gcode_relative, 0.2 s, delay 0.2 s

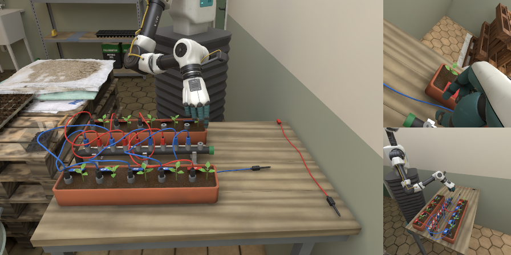R 464 -425 172, 12 11 -99, 77 -63 3, 9, tips 15 30 124, 15 64 126, 6 44 74, -10 40 66, -21 39 59. Base. Camera 922 -945 586, -60 60 -53, 70 71 1

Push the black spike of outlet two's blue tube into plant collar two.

G91 G1 X34.7 Y21.2 Z-10.1 A4.6 B-3.7 C0.6 S8.5
